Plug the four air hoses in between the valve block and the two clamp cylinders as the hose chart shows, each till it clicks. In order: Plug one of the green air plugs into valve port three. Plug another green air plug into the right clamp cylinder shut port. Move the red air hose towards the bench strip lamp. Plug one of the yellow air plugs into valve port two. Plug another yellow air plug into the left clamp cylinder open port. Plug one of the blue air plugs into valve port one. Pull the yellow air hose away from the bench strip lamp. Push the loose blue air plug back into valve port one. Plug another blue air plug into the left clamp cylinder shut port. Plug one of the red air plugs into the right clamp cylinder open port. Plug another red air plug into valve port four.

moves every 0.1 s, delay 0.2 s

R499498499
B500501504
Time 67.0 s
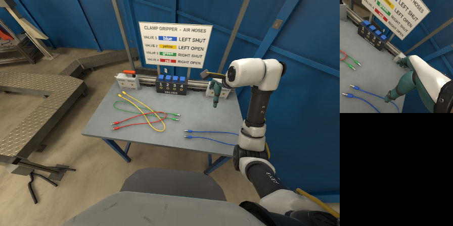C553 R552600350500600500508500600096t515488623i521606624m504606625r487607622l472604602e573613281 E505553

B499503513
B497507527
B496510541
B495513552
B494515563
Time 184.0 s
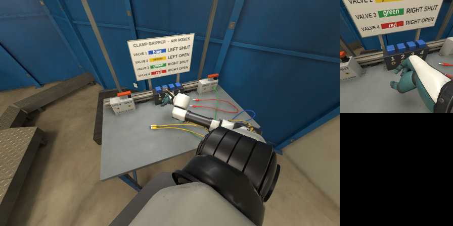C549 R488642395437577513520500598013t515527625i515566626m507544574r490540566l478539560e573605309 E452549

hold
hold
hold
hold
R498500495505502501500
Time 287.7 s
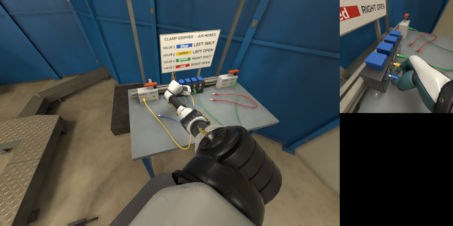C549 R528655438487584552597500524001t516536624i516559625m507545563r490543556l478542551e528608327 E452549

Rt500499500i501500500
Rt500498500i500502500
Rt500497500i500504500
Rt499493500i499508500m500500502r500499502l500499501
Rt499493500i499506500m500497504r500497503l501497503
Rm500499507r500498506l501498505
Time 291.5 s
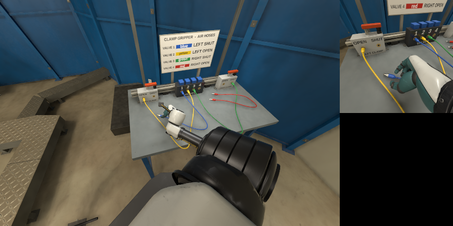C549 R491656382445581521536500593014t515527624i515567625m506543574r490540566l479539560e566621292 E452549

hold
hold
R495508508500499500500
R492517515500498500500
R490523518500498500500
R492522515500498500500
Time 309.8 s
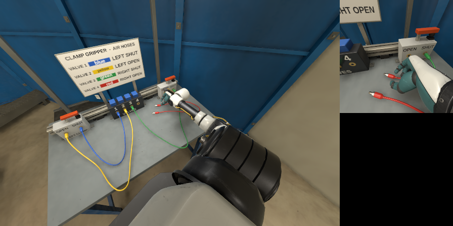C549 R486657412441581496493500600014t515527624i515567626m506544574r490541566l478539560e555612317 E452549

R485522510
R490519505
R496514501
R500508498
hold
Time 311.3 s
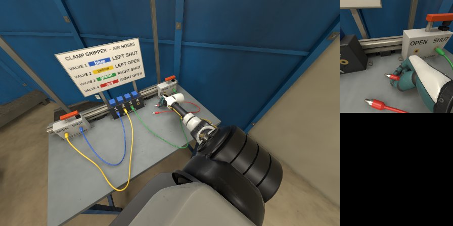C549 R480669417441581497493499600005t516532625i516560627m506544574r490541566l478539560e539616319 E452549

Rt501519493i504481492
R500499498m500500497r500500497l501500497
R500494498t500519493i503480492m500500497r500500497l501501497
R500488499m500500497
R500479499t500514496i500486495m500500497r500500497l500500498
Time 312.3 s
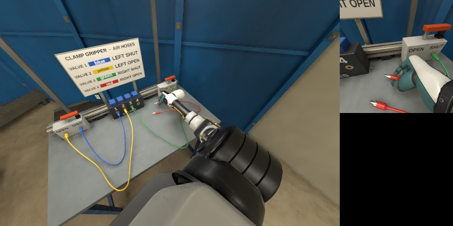C549 R480661416441581496494500600004t515532625i516558626m506544566r491540558l479540553e543615319 E452549

Rm500501498r500501499l500501499
hold
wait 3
R504496500501506502500
R509494501503513504500
R514492501504520505500
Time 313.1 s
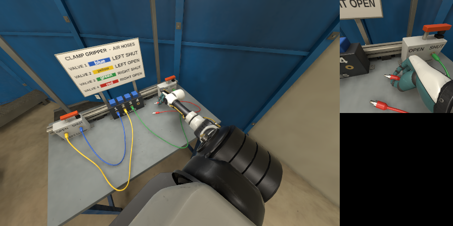C549 R481661416441581496494500600005t515532625i517558626m506545563r490542557l478541551e543615319 E452549

R515491501504524506500t501511497i501490497r500501499l500501500
R515491501503525507500t501513496i501488496
R513492501502525507500t502515496i502486495
R511493502502521506500t503516495i503484494
R509494502501518505500t503518494i503482493
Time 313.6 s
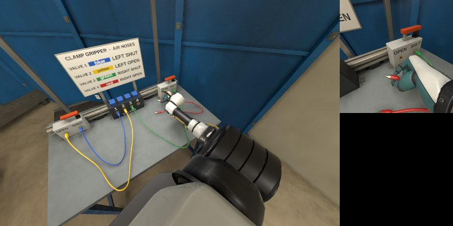C549 R487658419437575522529496596004t514532624i516558626m506545563r490543556l478542551e547618313 E452549

R510496502499518505500t503515495i502484494
R511495502498520505500t502510497i501489496
R514493504495522505500t502509498i501490497
R516493505492522505500
R514494505491518504500t502510497
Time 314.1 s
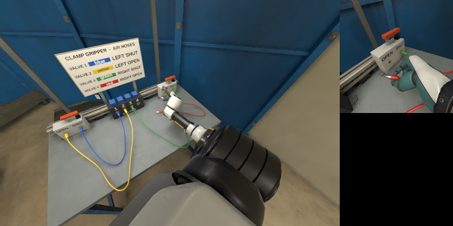C549 R493656421442570542559500581004t514532624i516558626m506545563r490543556l478542551e546621310 E452549

R511496504490513502500
R509497508488510501500
R507498512485510500500i502489496
R501500518483508499500
R494501520483505498500t503512497i502487496
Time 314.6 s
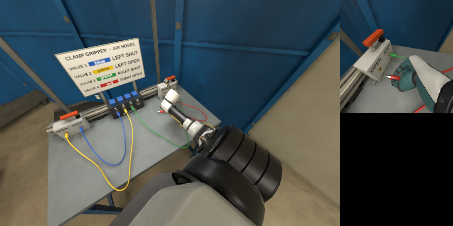C549 R499655424449574544576515563004t514532624i516558626m506545563r490543556l478542551e542619314 E452549

R493501514488502499500t503515496i502486495
Rt503516495i502484494
Rt503514496i503486495
Rt502509498i501491497
hold
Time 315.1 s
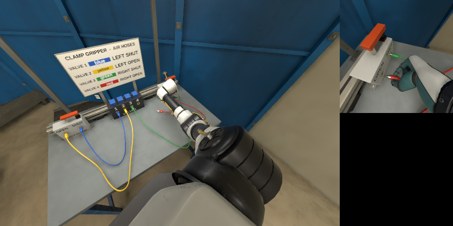C549 R499656430453583531581526553004t514532624i516558626m506545563r490543556l478542551e528612324 E452549

hold
R499498499
R499498499
R498498502500504499500
R497497505499507499500
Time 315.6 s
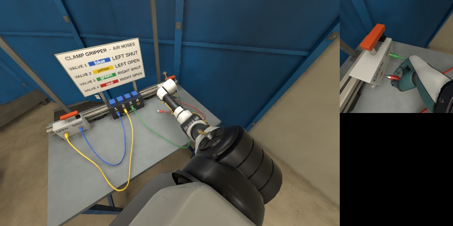C549 R499656430453582531581526553005t514532625i516558626m506545563r490543556l478542551e528612325 E452549

R495497505
R496497504500503500500
R498497502
R499496501
hold
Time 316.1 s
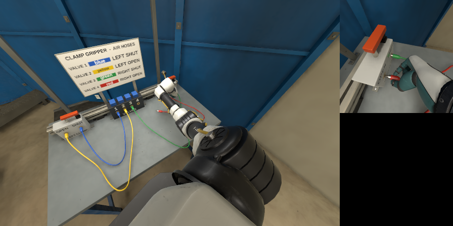C549 R497656433456583534584526547004t514532625i516558626m506545563r490543556l478542551e522609327 E452549

R499497499
hold
hold
hold
hold
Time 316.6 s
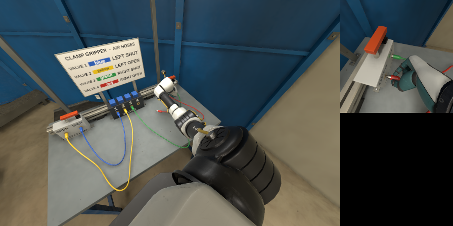C549 R497655434456583534585526547004t514532625i516558626m506545563r490543556l478542551e521609327 E452549

R500498498501500501500t503514496i502486495m500500501
R499499498502501501500t504518494i503482493
R497499499
R495498501t504518494i504481493
R493497503t504520493i504479491m500500499
R492497504t504523491i504475489
R490497505t504525490i502471486
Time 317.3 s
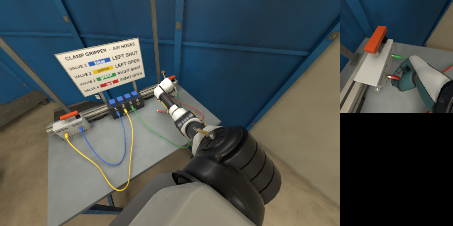C549 R496656434456582536585526546003t514533624i516558626m506545563r490543556l478542551e521609327 E452549

R489496505t505529488i503468484
R488496505t507532486i506466482
R489496505t508535483i508463479
R489497506
R489497506i508463479
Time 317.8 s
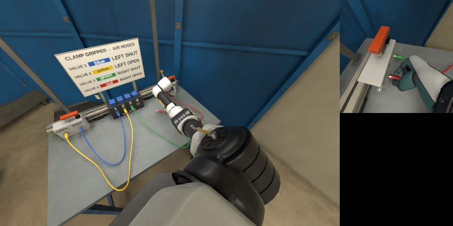C549 R494656436456583535585525546002t513535624i516558626m506545562r490543556l478542551e516606329 E452549

Rt508533484
Rt507534483
R495498501
R498498498
R502499497
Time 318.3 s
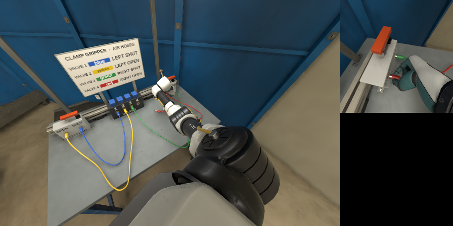C549 R493655437457583535585525545001t512536624i516559626m506545562r490543556l478542551e514605330 E452549

R503499496
R503499496
Rt505532485i507466482
Rt504533484i507465481
Rt505535482i508463479
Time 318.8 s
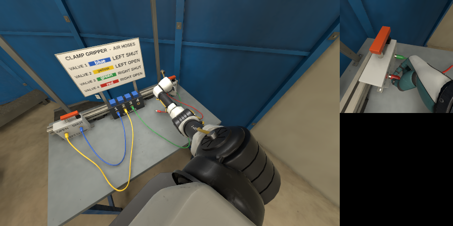C549 R495656435455582536585526546002t514535624i516558626m506545562r490543556l478542551e519607328 E452549

hold
Rt502519493i503480492
Rt500501500i501500500
Rt500498500i500502500
Rt500497500i500504500
Rt500492499i499509499m500500502r500499502l500499501
Rt500492499m500497504r500497503l501498505
Rt500496500i499505500m500500506r500498506l500499503
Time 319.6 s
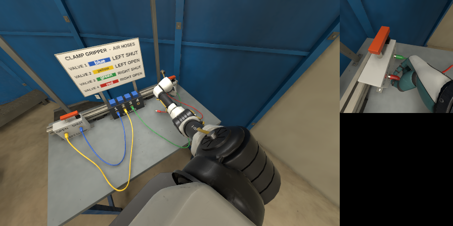C549 R495656435455582536585526546006t514531625i516561626m506545562r490543556l478542551e519608328 E452549

Rt501500500m500498506r500499504l501499506
Ri500499500m500500505r500500503l500499504
Rm500500502r500500502
R501492497m500500502r500500502l500500502
R504484495501499500500m500500502r500500502
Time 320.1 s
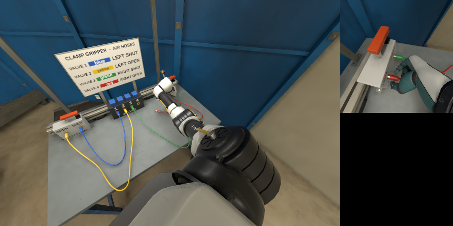C549 R495656435455582536585526546014t515526624i515568626m507543570r490540562l479540557e519607328 E452549

R509477492503499500500r500500502l501500501
R513476486506498500500m500500502r500500502
R514478478511496500500m500501502
R514481468517493499500
R508486466518491498500
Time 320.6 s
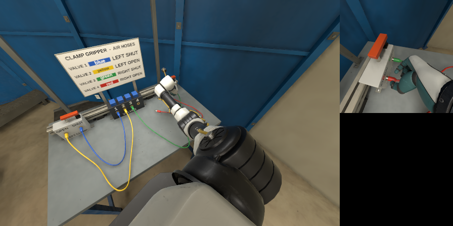C549 R498649433455581538584524548014t515526624i515567626m507543572r490540565l479540559e527611326 E452549

R500493470516491498500
R493500476513491498500
R490505479511491498500
R488508478509488497500
R486509476508484495500
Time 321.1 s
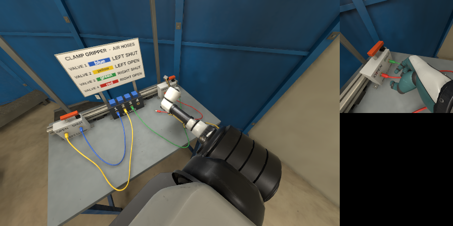C549 R500644420452570552578507563014t515526624i515567626m507543574r490540566l479539559e548619312 E452549

R486510476505482494500
R489507481502485495500
R490505484499486495500
R489506484498485495500
R486509480496482494500
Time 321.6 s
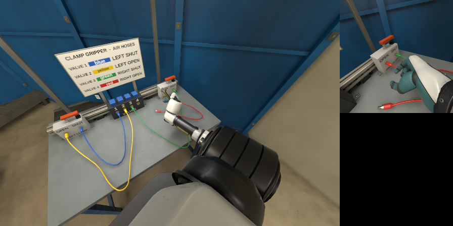C549 R495648410445569548562495578014t515526624i515567626m507543574r490540566l479539559e555621303 E452549

R483512476494480493500
R482512474492480492500
R483511476492483494500
R487508482494488496500
R493504490497494498500
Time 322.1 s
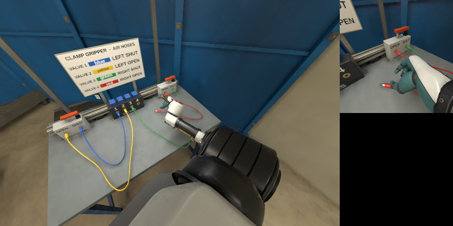C549 R488654399442578524534496594014t515526624i515567626m507543574r490540566l479539559e559621301 E452549

hold
hold
hold
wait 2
R500499500
hold
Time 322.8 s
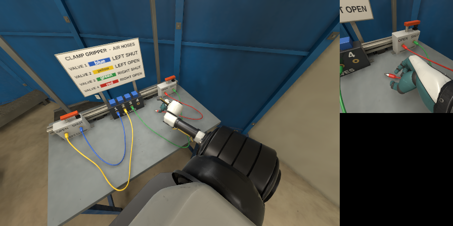C549 R484657394443581514524500597014t515526624i515567626m507543574r490540566l479539559e559621301 E452549

hold
R499499500
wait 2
R495508506
R491517513
R489523516500499500500
R491522514
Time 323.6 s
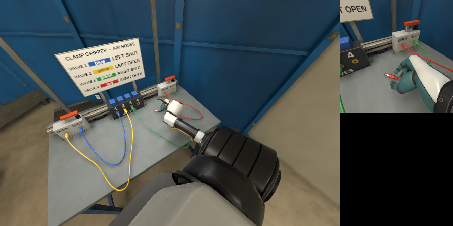C549 R484658395443581514523500597014t515526624i515567626m507543574r490540566l479539559e557622301 E452549

R495519508
R498515503
R500508499
hold
hold
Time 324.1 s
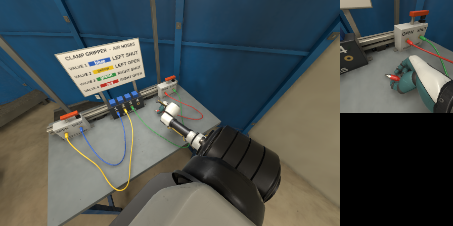C549 R481668401443581513522500597014t515526624i515567626m507543574r490540566l479539559e547625302 E452549

Rt499503501i500495500
hold
Rt499504500i500494500
Rt499506500i500494500
Rt499506500i500494500
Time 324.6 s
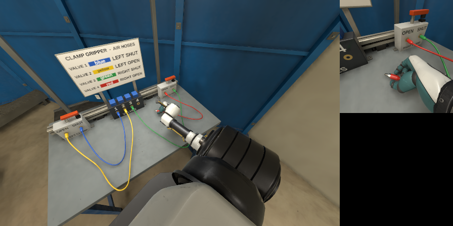C549 R481669401443581513522500597011t516528625i515564626m507543574r490540566l479539559e547625302 E452549

Rt499506500i501494500
Rt499504499i501495499
Rt500511496i502489496m500500498r500500499l500500499
Rt500518493i503483493m500500497r500500497l500500497
Rt500521492i503482492m500500497
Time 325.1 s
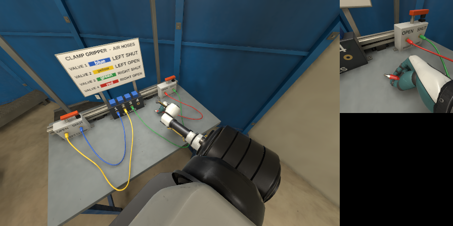C549 R481669401443581513522500597005t516532625i516559626m507544574r490540566l479539559e547625302 E452549

R499499500i503482493m500500497r500500497
R499494500t500520493m500500497r500500497l501501498
R500489500m500500497l501501498
R500480500t501517495i502484494m500500497r500500497l501501498
R499476499t501511497i501489496m500500497r500500497l500500498
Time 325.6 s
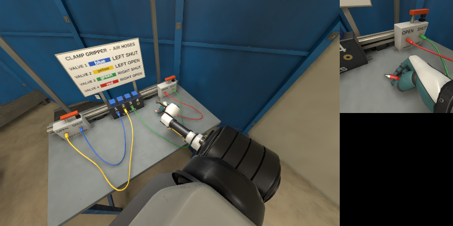C549 R481669401443581513523500597003t516533624i516558626m507544570r490540562l479540556e547625302 E452549

R499481498t502509498i501491497m500500497l500500498
Rm500500497r500501498l500500498
R500498499m500500497l500501498
Rm500501498r499501499
hold
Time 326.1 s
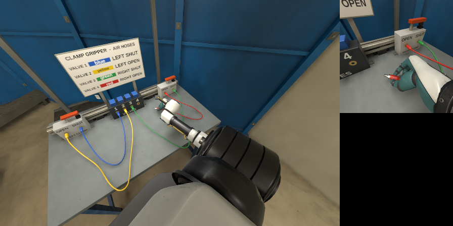C549 R481661401443581513523500597004t515532625i516558626m507544565r491540558l479541553e550623303 E452549

R496497498501503501500r499501499
R490494495502508503500
R482492492503514506500
R477490490503520508500
R476491490502521508500
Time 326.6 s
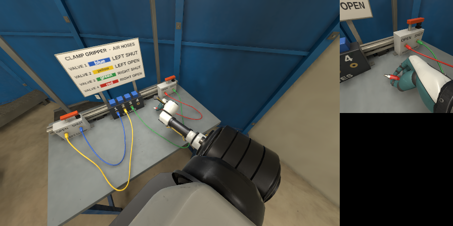C549 R479660400442579518529499596004t516532625i516558626m507545563r490542557l478541551e548625302 E452549

R478492492501519507500t502513496i502490496r500501499
R482493494500516506500t502511497i501492497
R484494494499514506500
R483494493497514506500t502510497
R478494492494517506500i501491497
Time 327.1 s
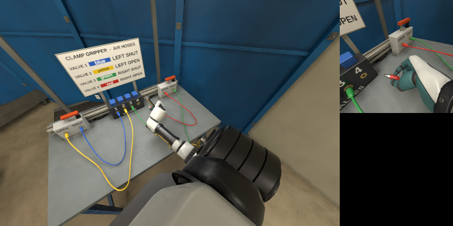C549 R469657397442571538557503582004t516533625i516558625m507545563r490542556l478541551e532631294 E452549

R476493492492517505500
R478494494491513503500t502510497i502490497
R481496497489509501500t502509497
R480498501487508499500
R478499506485507498500t502510497i501489497
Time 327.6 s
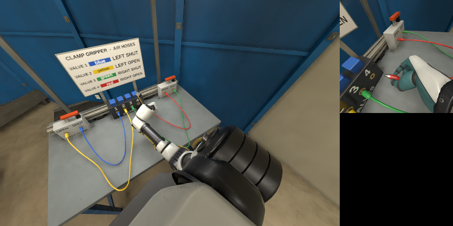C549 R460655395446572544575516565004t516533624i516559626m507545563r490542556l478541551e515630293 E452549

R478501513485505496500i501491497
R483501514488503496500t503511497i501489496
R491500508493501497500t503513496i502487495
Rt503515496i502485495r500501500
R501498498t502510498i501491498m500500499l500500499
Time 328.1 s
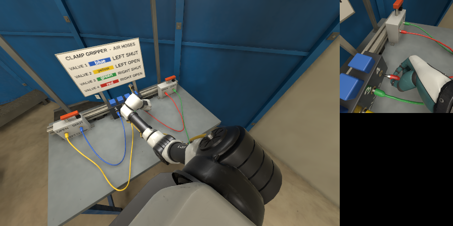C549 R451656399453583532581526553004t516533624i516558626m507545563r490542556l478541551e499621303 E452549

hold
hold
Rt502509497
hold
R499498501500502500500
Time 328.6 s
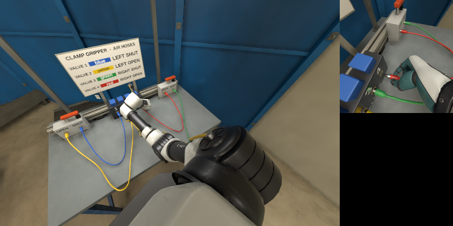C549 R450656399453583531581526553004t516533625i516559626m507545562r490543556l478541550e497620304 E452549

R497498503500504500500
R496498504500504500500
R497498503
R498497503
R499496502
